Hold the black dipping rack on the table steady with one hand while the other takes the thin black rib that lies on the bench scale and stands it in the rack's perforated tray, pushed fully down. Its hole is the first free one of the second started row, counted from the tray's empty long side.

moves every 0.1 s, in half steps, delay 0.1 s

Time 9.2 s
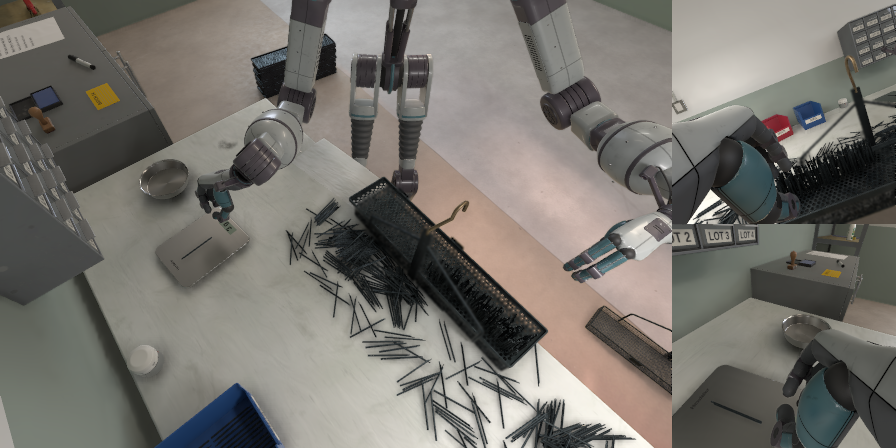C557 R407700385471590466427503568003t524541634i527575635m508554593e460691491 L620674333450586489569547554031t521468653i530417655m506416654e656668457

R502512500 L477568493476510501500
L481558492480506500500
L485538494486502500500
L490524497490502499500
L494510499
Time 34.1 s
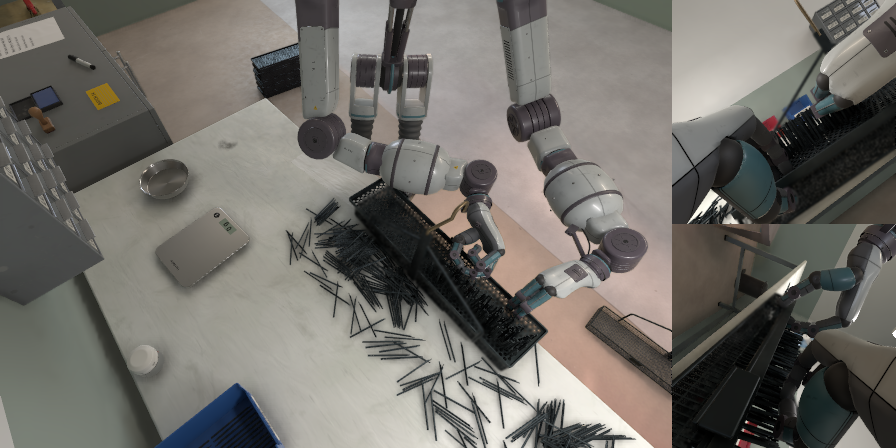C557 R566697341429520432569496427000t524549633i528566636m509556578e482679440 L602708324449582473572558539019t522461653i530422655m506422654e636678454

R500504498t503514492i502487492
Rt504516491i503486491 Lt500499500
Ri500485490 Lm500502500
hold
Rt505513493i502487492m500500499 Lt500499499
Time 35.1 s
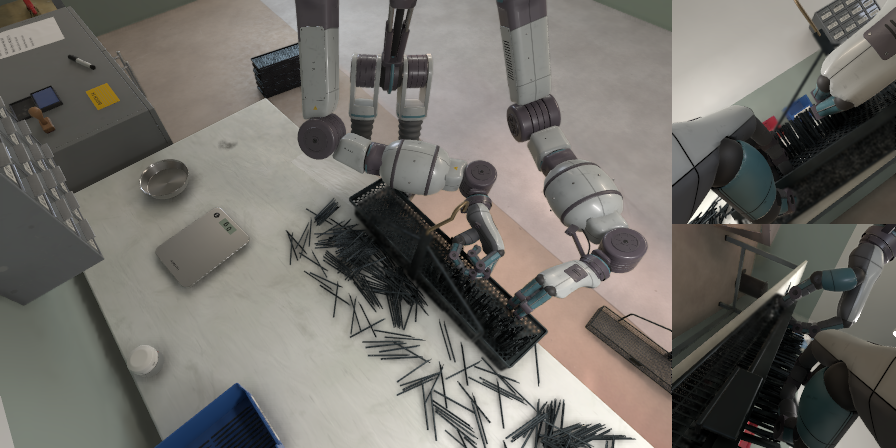C557 R566697340429520432569496427000t524548633i528566636m509556578e482679440 L601708324449582473572558539019t521462653i530422655m505422655e636678454

Rt502507496i501495497 Lt500498500
Rt500503499i500498499 Lm501503499
Rt499500500i500501500 L500502500
Rt500499500 Lt500498500m500503500
Ri500501500
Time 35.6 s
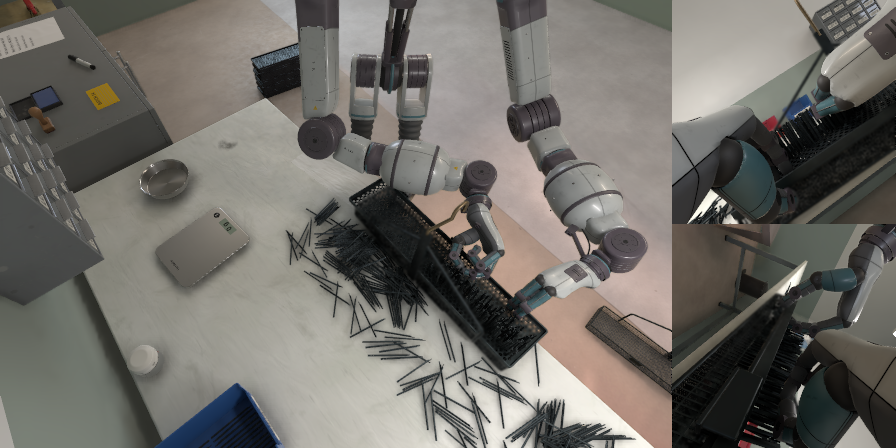C557 R566697340429520432569496427000t524548633i528566636m509556578e482679440 L602708324449582473572558539019t521462653i530422655m506422654e636678454

Rt500497500i499503500m500499503 L498504500
Rt500494500i499507500m500498508
R500502500t500493500i499508500m500498509
Rt500496500m500499509
Rm500501507
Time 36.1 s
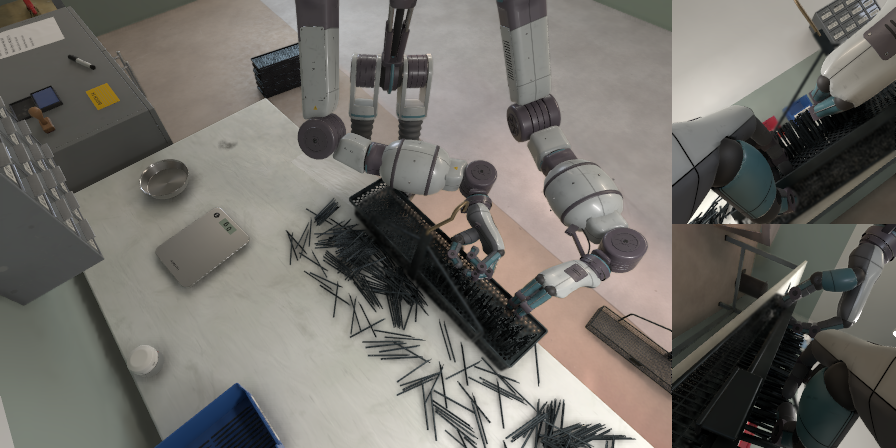C557 R566697340429520432569496427001t524542633i527573636m509554585e482679440 L601708324449582473572558539019t521462653i530422655m506423655e636678454

Lm499502499
R502500502 L500504498
R506500503m500500501
R513498511
R520494516
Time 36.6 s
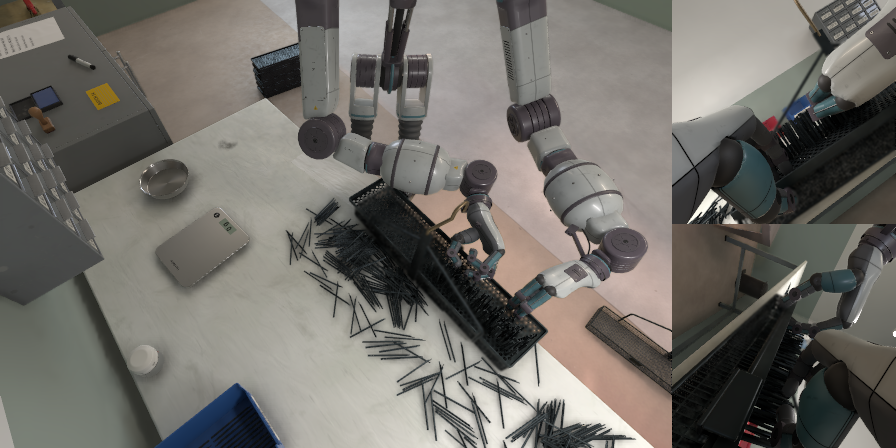C557 R567697341429520432569496427004t524541633i526576636m509555592e483679440 L601708324449582473572558538019t521462653i530422655m505423654e636678454

R528484529
R533474538 Lm501501500
R536464552
R537456560e528506513
R535456560500502500500e527504511
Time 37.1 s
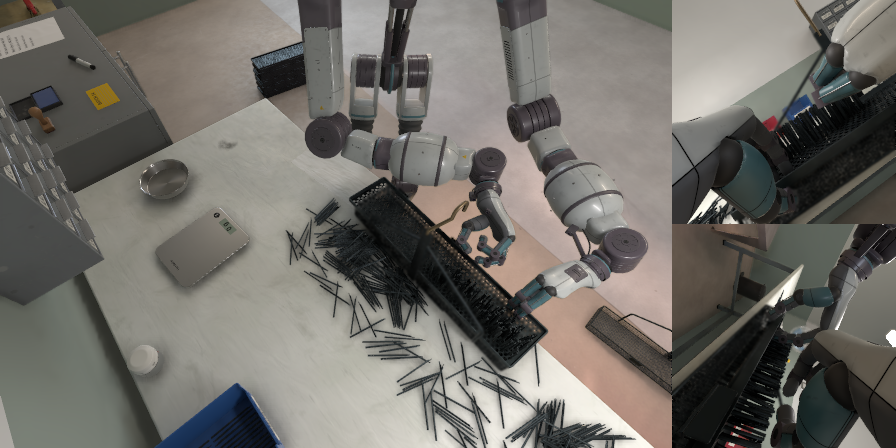C557 R574692349429520432569496427004t524541633i526576636m509554592e488681443 L602708324449582473572558539018t522462653i530422655m506423654e636678454

R530458553
R523468540
R515480524
R509490511
R502498504
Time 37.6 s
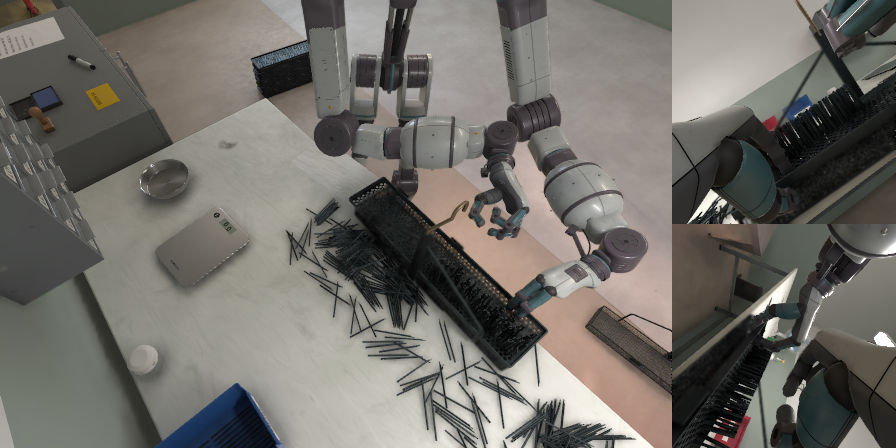C557 R581683362429520433568496427004t524541633i526576636m509554592e493682446 L602708324449582473572558539018t522462653i530422655m506423654e636678454

hold
hold
R502498500t500499500i500501499 L498502500t500499499i500499500m499500500
R504496502t500496500i500504499 L500502500t500503499i500496500m500496500
R504496502t500492500i499507500 L502498502t500506499i500494500m500493500
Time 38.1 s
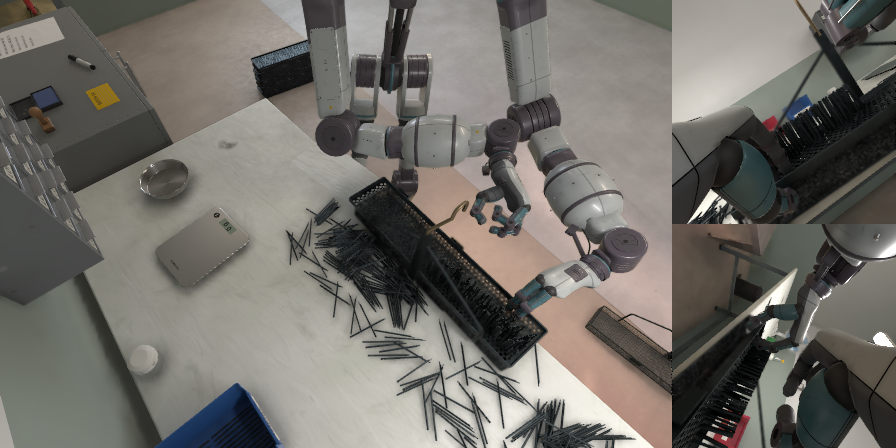C557 R581682362429520433568496427004t524540633i526576635m509554592e494682446 L601708324449582473572558539019t522462653i530422655m506422654e636678454

R502496502t500490500i499510500 L504492504t500506500m500493500
R502496504t500489500i498511500 L509484505m500497500
R504494504t500489502i499510501 L513476509t500502501i500498500m500499500
R504496504i499507501 L521466512t500505501i500496500m500496500
R504496502 L530456515t500508500i500492500m500493500
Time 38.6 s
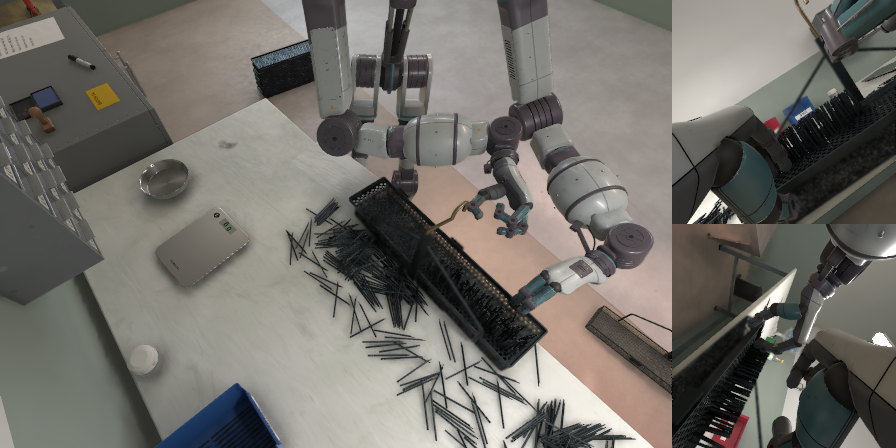C557 R582681363429520433568496427028t524525634i525591636m509554592e495682446 L604704325449582473572557539033t521469653i530416655m506415654e638678456

R504496504t500499500 L543450519t500510500i500490500m500490500
R504496504 L549446522t500508500i500492500m500492500
R504496504e501494488 L549448520
R504496504e497490478 L544454517
R504494502e497488474 L534468512
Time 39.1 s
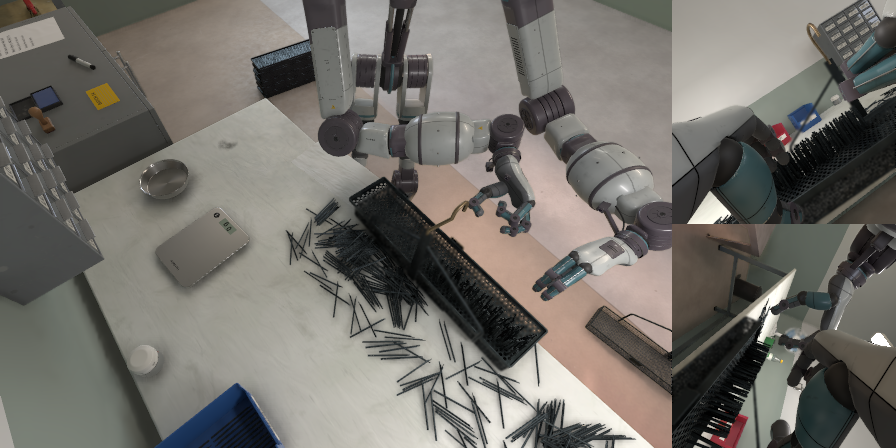C557 R583680364429520433568496427031t524523635i524593636m509554592e496681445 L615691330450582473572557539055t521479653i530404655m506404654e646675459

R504496502e497490476 L521482508
Re498492486 L510490503
hold
hold
hold
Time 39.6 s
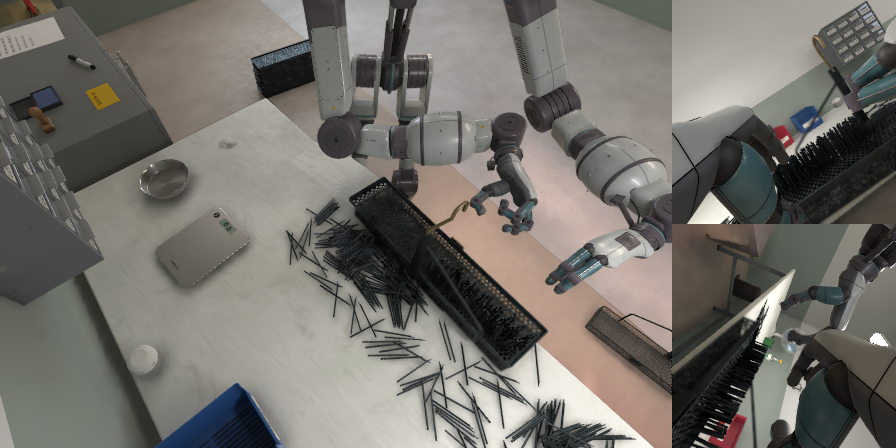C557 R584679364429520433568496427031t524523635i524593636m509554592e495679441 L619687331449582473572557539055t521480653i530404655m506404654e649673460

hold
hold
hold
R500498500
hold
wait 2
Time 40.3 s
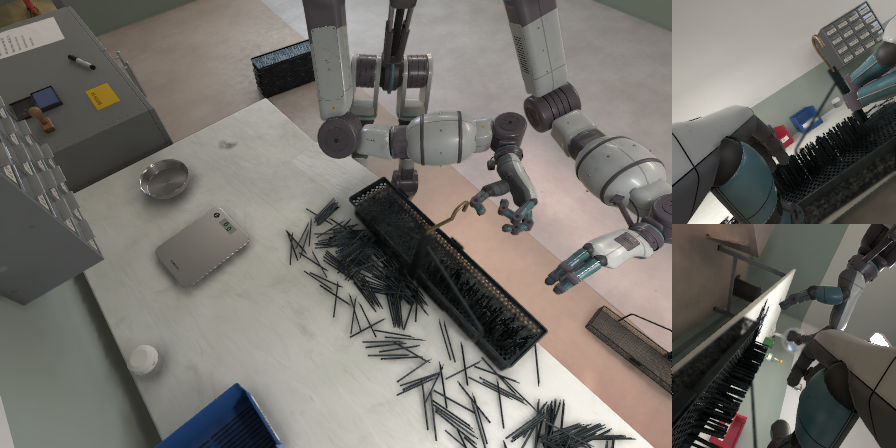C557 R584679364429520433568496427031t524523635i524593636m509554592e495679441 L619687331449582473572557539055t521480653i530404655m506404654e649673460

hold
hold
hold
hold
hold
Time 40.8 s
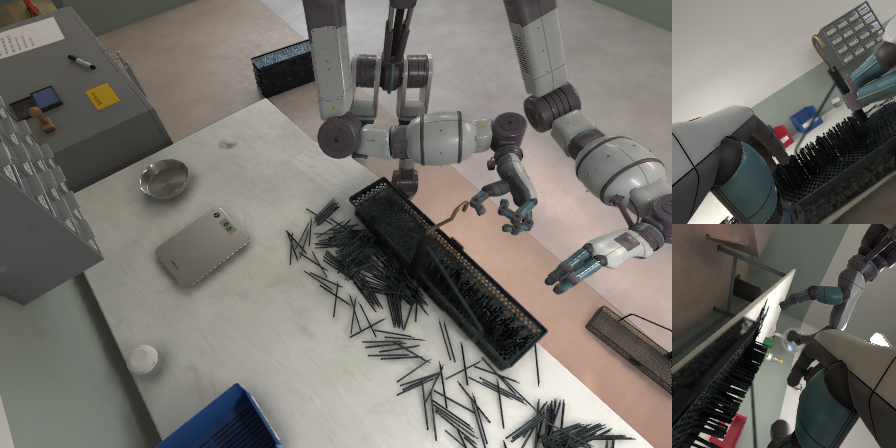C557 R584679364429520433568496427031t524523635i524593636m509554592e495679441 L619687331449582473572557539055t521480653i530404655m506404654e649673460

hold
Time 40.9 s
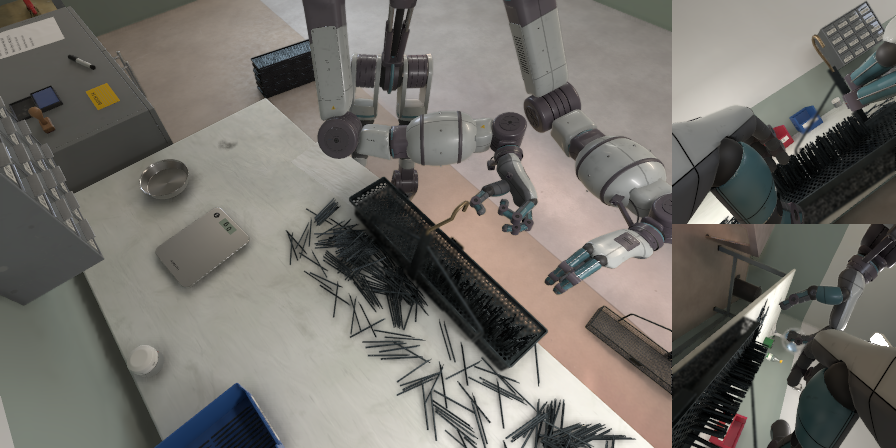C557 R584679364429520433568496427031t524523635i524593636m509554592e495679441 L619687331449582473572557539055t521480653i530404655m506404654e649673460

hold
hold
hold
hold
hold
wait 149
done
